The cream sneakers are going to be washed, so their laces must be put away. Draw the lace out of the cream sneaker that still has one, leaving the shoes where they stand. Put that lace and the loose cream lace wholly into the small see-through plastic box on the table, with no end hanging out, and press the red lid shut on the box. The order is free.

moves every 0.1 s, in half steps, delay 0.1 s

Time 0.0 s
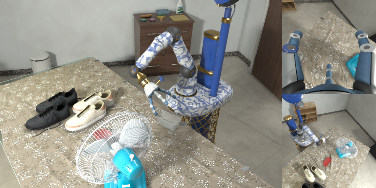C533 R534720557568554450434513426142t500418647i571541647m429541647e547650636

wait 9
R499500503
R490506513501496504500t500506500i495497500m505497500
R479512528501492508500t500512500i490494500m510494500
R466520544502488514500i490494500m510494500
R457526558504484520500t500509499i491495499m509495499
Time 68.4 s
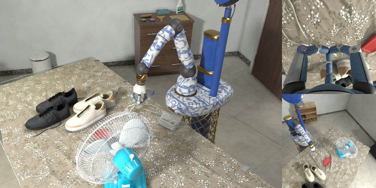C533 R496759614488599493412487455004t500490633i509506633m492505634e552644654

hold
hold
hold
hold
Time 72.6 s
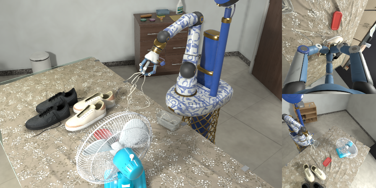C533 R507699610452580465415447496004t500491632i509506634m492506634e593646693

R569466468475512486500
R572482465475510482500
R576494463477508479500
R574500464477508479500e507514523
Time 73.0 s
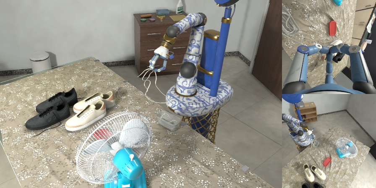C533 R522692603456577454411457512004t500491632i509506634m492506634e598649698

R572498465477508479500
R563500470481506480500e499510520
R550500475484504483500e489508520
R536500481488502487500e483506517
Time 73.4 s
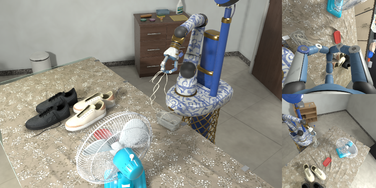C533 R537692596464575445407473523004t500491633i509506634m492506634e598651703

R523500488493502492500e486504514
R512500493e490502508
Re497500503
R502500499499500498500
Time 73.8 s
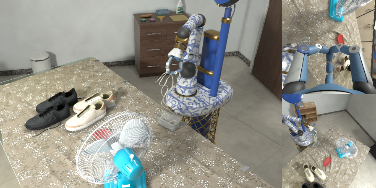C533 R542692594467574442406478526004t500491633i509506634m492506634e596652704

hold
hold
hold
hold
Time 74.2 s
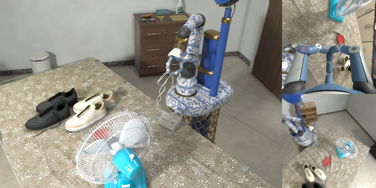C533 R542692594467574442406479526004t500491633i509506634m492506634e596652704

hold
hold
hold
hold
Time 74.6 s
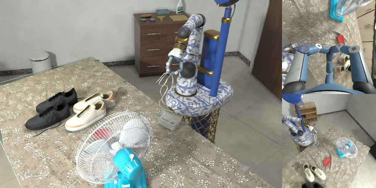C533 R542692594467574442406479526004t500491633i509506634m492506634e596652704

hold
hold
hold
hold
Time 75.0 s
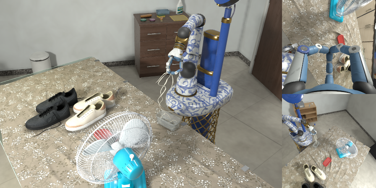C533 R542692594467574442406479526004t500491633i509506634m492506634e596652704

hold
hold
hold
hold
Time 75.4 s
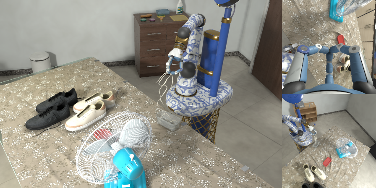C533 R542692594467574442406479526004t500491633i509506634m492506634e596652704

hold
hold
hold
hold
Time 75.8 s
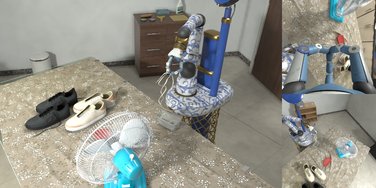C533 R542692594467574442406479526004t500491633i509506634m492506634e596652704

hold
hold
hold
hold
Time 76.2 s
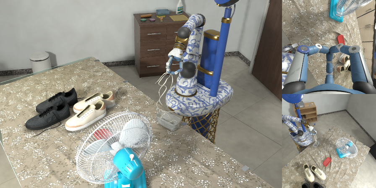C533 R542692594467574442406479526004t500491633i509506634m492506634e596652704

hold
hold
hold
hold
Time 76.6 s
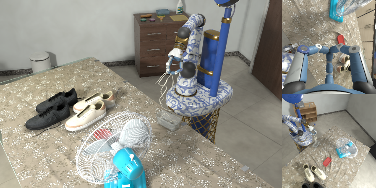C533 R542692594467574442406479526004t500491633i509506634m492506634e596652704

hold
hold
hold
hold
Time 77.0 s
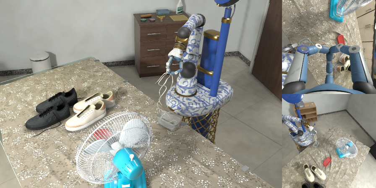C533 R542692594467574442406479526004t500491633i509506634m492506634e596652704

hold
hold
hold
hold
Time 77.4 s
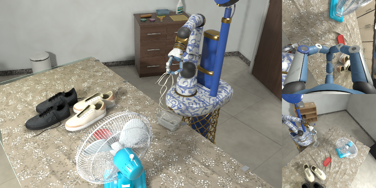C533 R542692594467574442406479526004t500491633i509506634m492506634e596652704

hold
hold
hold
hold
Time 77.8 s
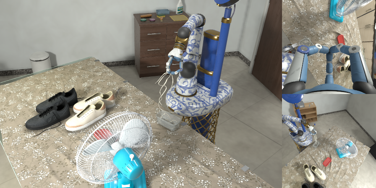C533 R542692594467574442406479526004t500491633i509506634m492506634e596652704

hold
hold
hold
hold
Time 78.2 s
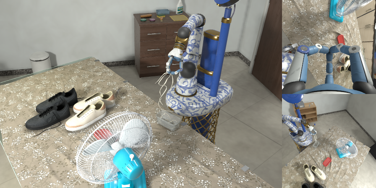C533 R542692594467574442406479526004t500491633i509506634m492506634e596652704

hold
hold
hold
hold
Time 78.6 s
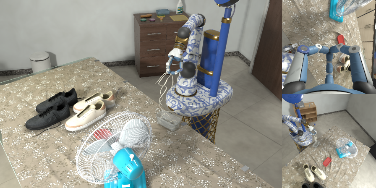C533 R542692594467574442406479526004t500491633i509506634m492506634e596652704

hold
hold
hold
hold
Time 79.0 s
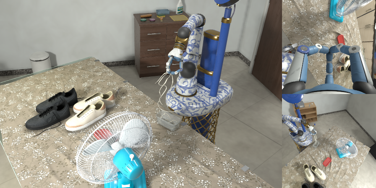C533 R542692594467574442406479526004t500491633i509506634m492506634e596652704

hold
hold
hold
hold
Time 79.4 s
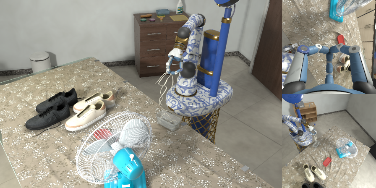C533 R542692594467574442406479526004t500491633i509506634m492506634e596652704

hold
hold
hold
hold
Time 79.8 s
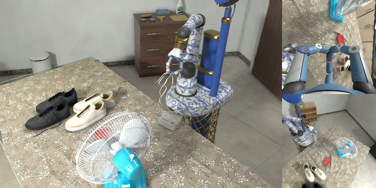C533 R542692594467574442406479526004t500491633i509506634m492506634e596652704

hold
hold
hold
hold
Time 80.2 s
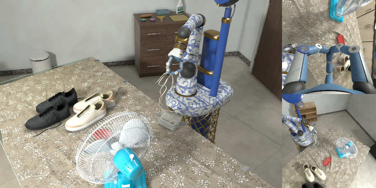C533 R542692594467574442406479526004t500491633i509506634m492506634e596652704

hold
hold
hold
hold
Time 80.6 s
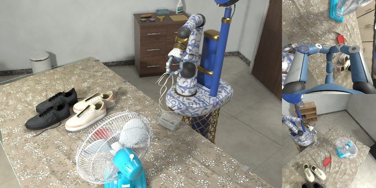C533 R542692594467574442406479526004t500491633i509506634m492506634e596652704

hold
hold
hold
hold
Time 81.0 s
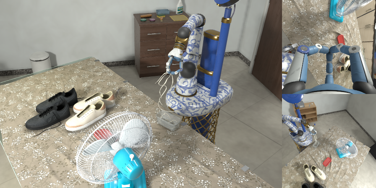C533 R542692594467574442406479526004t500491633i509506634m492506634e596652704

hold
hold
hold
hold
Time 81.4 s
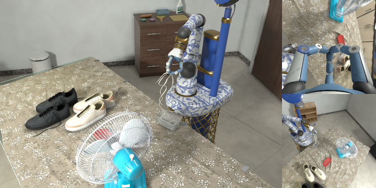C533 R542692594467574442406479526004t500491633i509506634m492506634e596652704

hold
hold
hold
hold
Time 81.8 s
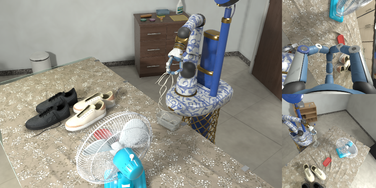C533 R542692594467574442406479526004t500491633i509506634m492506634e596652704

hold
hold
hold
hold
